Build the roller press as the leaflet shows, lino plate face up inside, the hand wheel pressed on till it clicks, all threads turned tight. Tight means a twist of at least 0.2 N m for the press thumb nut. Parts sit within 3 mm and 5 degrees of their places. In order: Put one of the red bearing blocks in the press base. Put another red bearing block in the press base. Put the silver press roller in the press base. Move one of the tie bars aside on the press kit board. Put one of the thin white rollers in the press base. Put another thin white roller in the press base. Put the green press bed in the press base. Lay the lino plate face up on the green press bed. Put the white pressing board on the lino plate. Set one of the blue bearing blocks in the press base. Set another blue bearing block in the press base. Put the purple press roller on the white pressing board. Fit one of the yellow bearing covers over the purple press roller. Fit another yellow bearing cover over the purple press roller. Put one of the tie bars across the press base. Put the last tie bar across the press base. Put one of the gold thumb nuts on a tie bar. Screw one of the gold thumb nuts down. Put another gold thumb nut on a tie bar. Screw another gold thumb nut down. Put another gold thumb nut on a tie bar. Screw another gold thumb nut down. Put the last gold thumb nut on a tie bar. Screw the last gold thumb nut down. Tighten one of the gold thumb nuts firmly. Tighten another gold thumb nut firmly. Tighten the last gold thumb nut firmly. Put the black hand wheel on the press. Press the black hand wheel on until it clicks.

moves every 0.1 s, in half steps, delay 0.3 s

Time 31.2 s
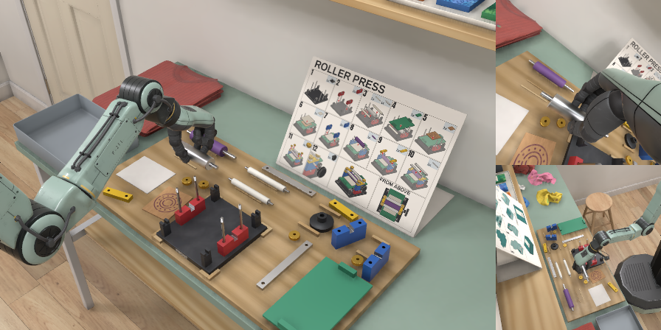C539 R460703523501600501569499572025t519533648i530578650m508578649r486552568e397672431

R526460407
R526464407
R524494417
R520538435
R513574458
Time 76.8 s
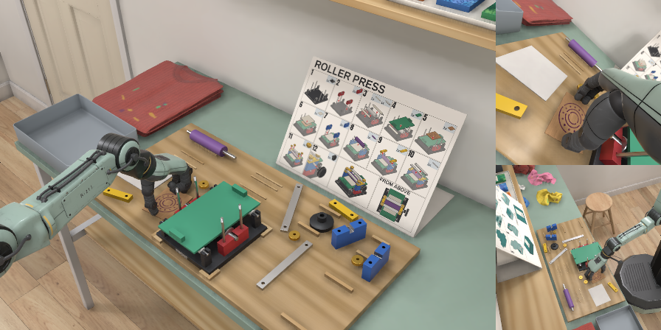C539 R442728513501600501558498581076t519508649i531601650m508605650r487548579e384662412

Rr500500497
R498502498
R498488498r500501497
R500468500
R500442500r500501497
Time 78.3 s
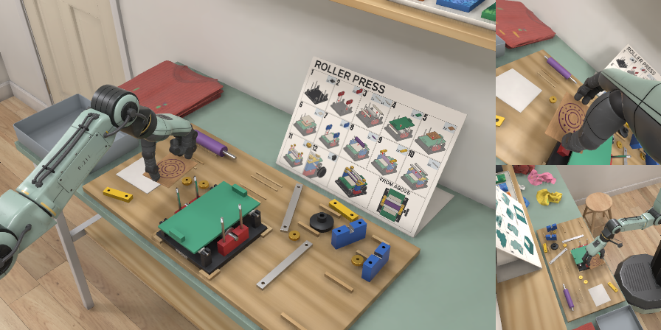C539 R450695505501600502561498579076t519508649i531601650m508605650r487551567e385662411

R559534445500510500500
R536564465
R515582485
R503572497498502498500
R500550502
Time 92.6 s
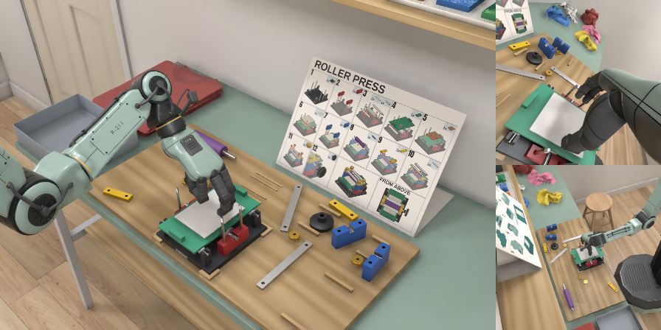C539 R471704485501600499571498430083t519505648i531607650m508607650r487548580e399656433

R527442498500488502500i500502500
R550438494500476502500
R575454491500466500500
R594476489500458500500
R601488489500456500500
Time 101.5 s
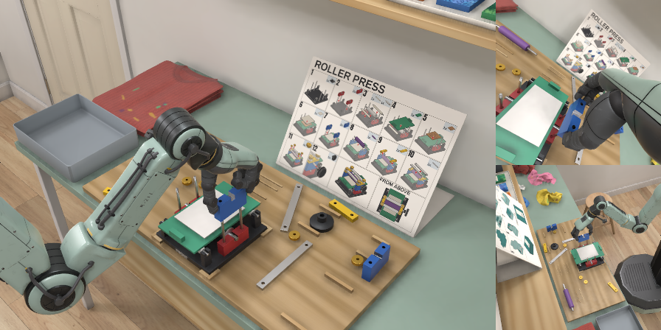C539 R483693473498600500569501572073t519510649i531603650m508603650r487551568e407688417

R500512500
R500508500
hold
hold
hold
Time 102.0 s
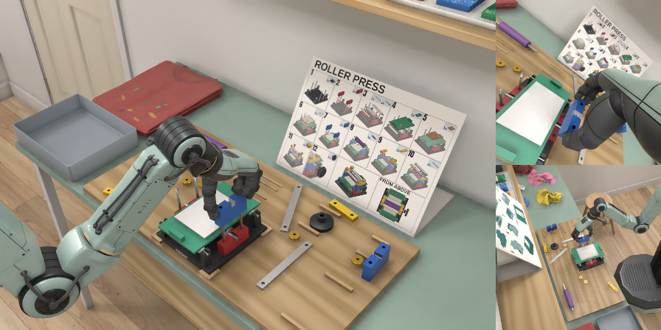C539 R483697473498600500569501572073t519510649i531602650m508603649r487551568e404689415

R498514500
R500530500
R500538500500502500500
R500538500
R498534500
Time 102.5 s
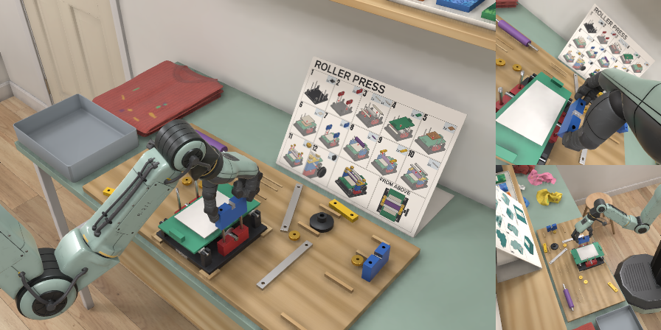C539 R483701473498600500569501572073t519510649i531602650m508603649r487551568e403689414

R498530500
R500522500
R500516500
hold
hold
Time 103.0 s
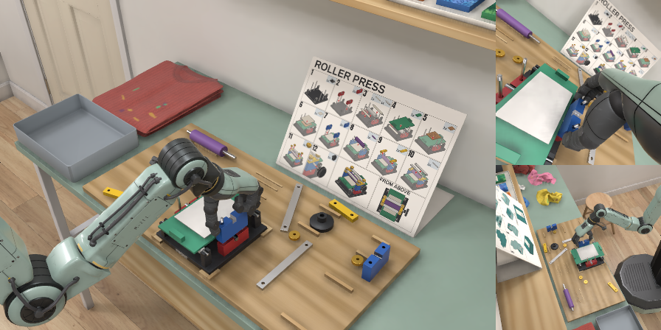C539 R483710473498600500570501572073t519510649i531602650m508603649r487551568e398690412

hold
R500502498t500508500i499496500m500496500
Rt500503500i500499500m500499500
Rt500499500i500501500m500501500
R500498500
R500482500t500499500i500501500m500501500
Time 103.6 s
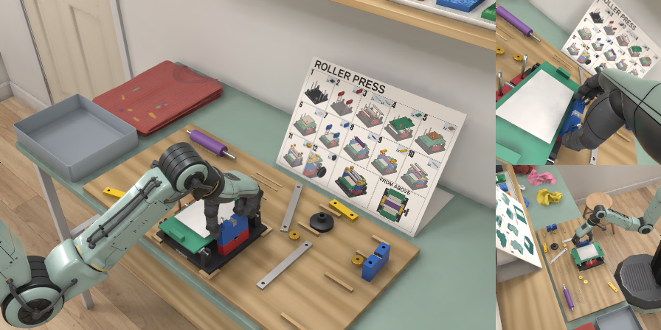C539 R483711473499600500570501572073t519510649i531602650m508603649r487551568e398691412

R502460500t500499500i500501500m500501500
R517438497t500497500i500503500m500503500
R537432491t500494500i500505500m500505500r500499503
R566458485500498500500t500495500r500498507
R592496481r500497508
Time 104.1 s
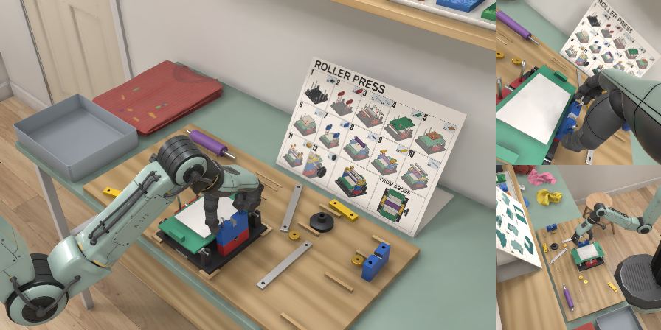C539 R484705473499600500570501572077t519508649i531604650m508605650r487551568e400690413

R603518477500498500500r500498507
R603524477500496500500r500499505
R601526476
R601526478501498496500r500500502
R601528478
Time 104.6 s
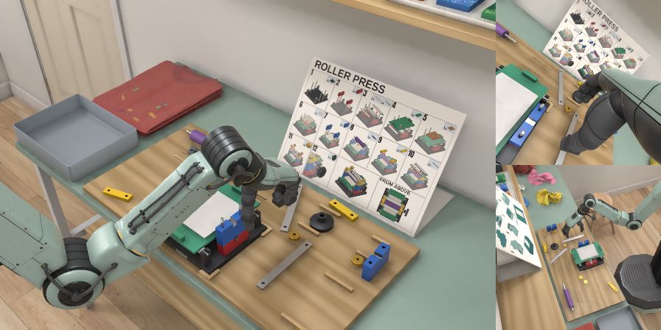C539 R505700468498600500568501573087t519503649i531609650m508609649r487548577e417684416

R601528478501498496500
R599526478
R594526479
R584524481501500496500
R573520483501498496500
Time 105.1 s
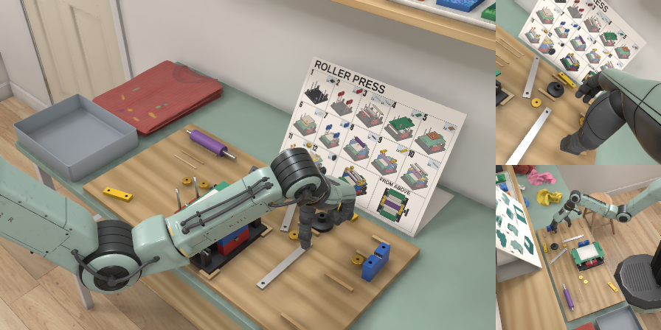C539 R533708462498600500566501575088t519502649i531609650m508609649r487548579e435675416

R568518486
R560516488
R547512491499500496500
R526508495
hold
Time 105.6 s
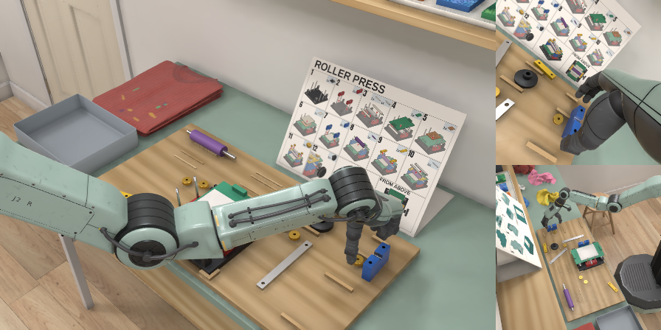C539 R554713457498600500565501576088t519502649i531609650m508609649r487548579e453659415

R498500500500500498500
hold
R500504500
R500520500
R498534502
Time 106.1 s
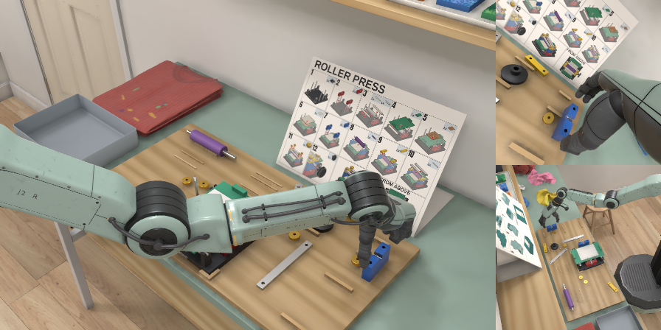C539 R559715455500600500565500576088t519502649i531609650m508609649r487548579e458653415

R498534502
R500526500
R500514498
hold
hold
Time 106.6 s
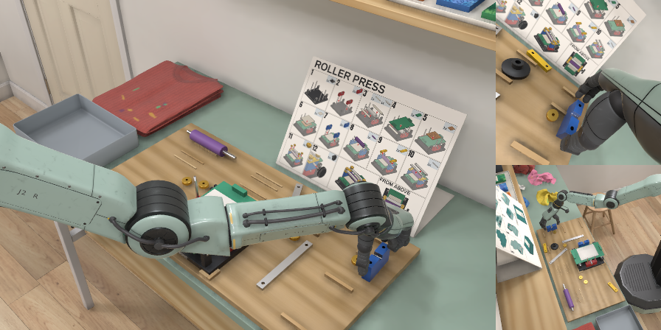C539 R559721456500600500565500576088t519502649i531609650m508609649r487548579e458653415

hold
Rt500503500i500496500m500496500
Rt500505500i500495500m500495500
Ri500495500m500495500
Rt500504500i500495500m500495500
Rt500504500i500495500m500495500
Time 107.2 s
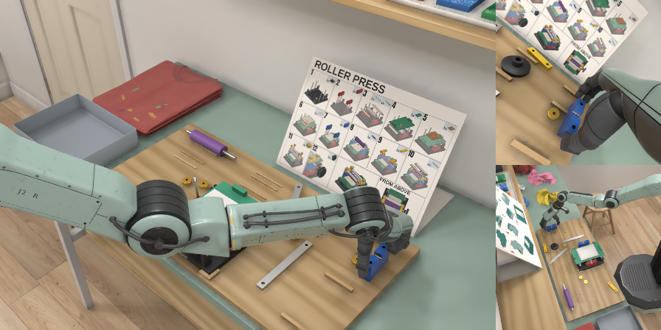C539 R559722455500600500565500576084t519504649i531607650m508607650r487548579e459653415

Rt500504500i500495500m500495500
Rt500502500i499499500m501500500
Rt500506500i499498500m500499500r500501498
Rt500511500i499496500m500497500r500500496
Rm500496500
Rt501511500i500494500m500494499r500500496
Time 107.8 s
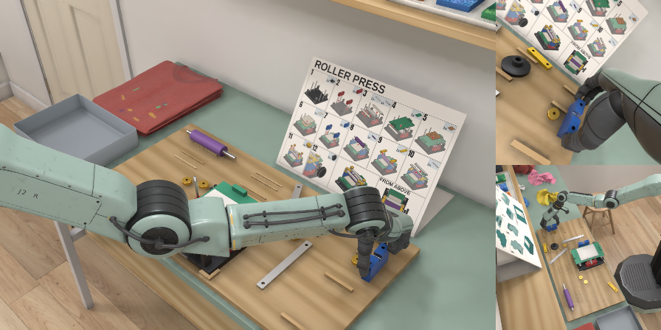C539 R559722455500600500565500576075t519508649i531602650m508602650r487548579e459653415

Rr500500497
R500490502r500500497
R500472502r500501497
R493450503
R482432506r500501497
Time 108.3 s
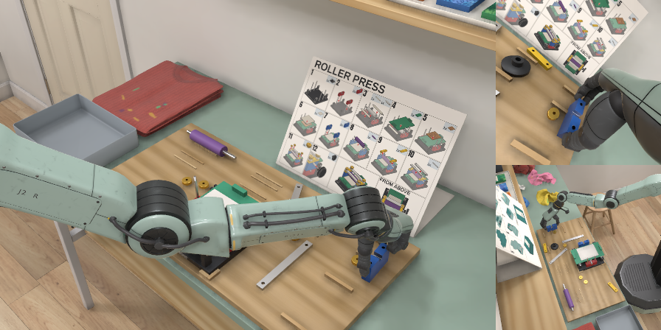C539 R559722455500600500565500576073t519509649i531601650m508602650r487548573e458653415

R471430512
R455444519r500501497
R439460526
R428468530500500502500
R417472534500502502500r500502499
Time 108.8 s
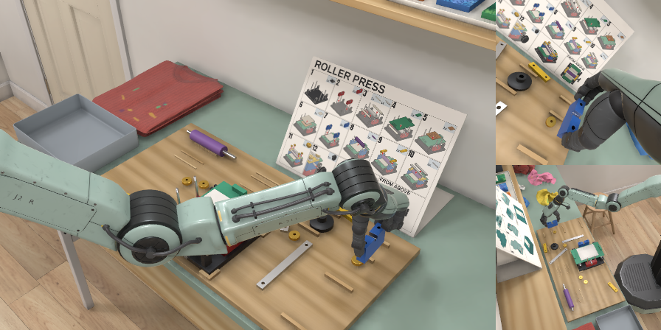C539 R554707457501600500565499576073t520509649i531601650m508601650r487550569e454658415

R408476540
R401476542
R401474542500502502500
R401474542
R399474542
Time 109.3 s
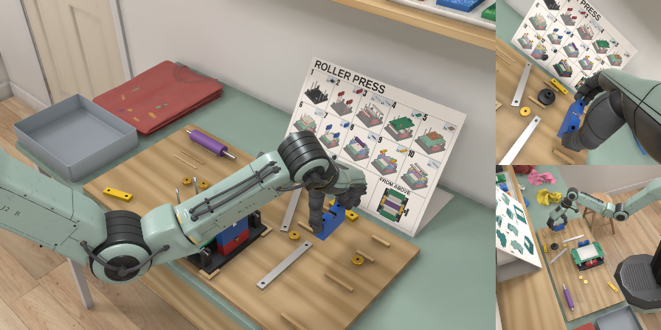C539 R533699466501600500566499575073t520509649i531601650m508601650r487552567e440671418

R399476542502500502500
R401476542
R401474542500502502500
R401474542
R399474542
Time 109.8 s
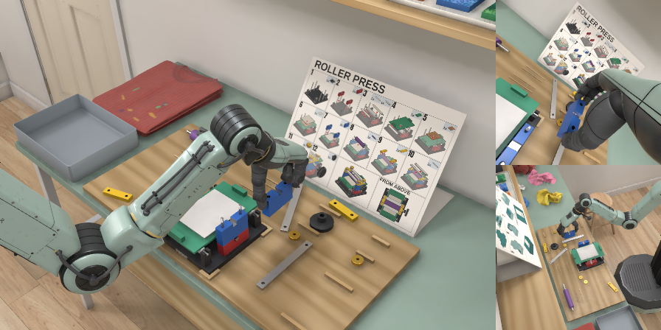C539 R505693478502600501568498574073t520509649i531601650m508601649r487552567e423681421

R399476542500500502500
R399476542
R401478542500502502500
R403486543
R417500536
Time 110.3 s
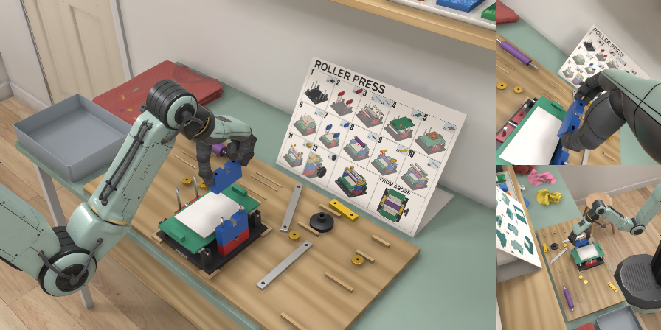C539 R476685490502600500569499573073t520509649i531601650m508601649r487552567e408686425

R446522521
R473530511
R491518504
R500504500
hold
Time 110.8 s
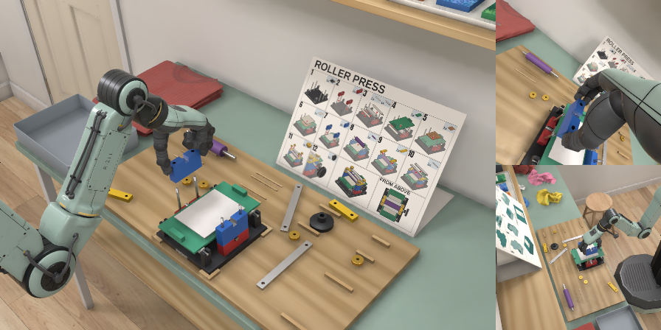C539 R458687498501600500570499572073t520509649i531601650m508601650r487552567e399688426

hold
R502508500502500502500
R502518500501502504500
R502522500
R500518500
